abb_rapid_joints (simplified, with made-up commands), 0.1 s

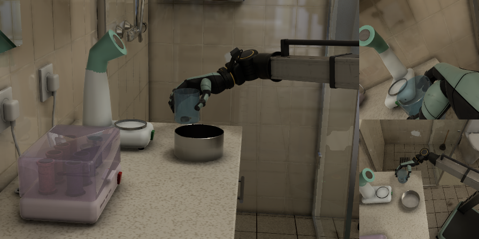R joints 87 84 133 179 66 -68 -15, 293 -742 87, 79 33 -51, 37 -93 -1, 62, tips 15 7 124, 21 82 125, 4 84 125, -13 86 122. Torso joints 606. Camera 1285 500 505, -59 -76 -28, -79 62 1
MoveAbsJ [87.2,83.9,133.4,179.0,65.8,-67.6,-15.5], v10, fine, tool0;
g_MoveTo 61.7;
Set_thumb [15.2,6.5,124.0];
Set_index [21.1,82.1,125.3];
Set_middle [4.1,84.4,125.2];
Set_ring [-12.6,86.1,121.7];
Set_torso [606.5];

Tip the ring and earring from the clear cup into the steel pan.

MoveAbsJ [85.3,89.5,120.6,165.7,52.7,-68.5,-10.9], v600, fine, tool0;
g_MoveTo 47.0;
Set_thumb [16.2,20.1,123.9];
Set_index [21.0,73.0,124.5];
Set_middle [4.2,78.4,124.4];
Set_ring [-12.5,84.6,121.6];
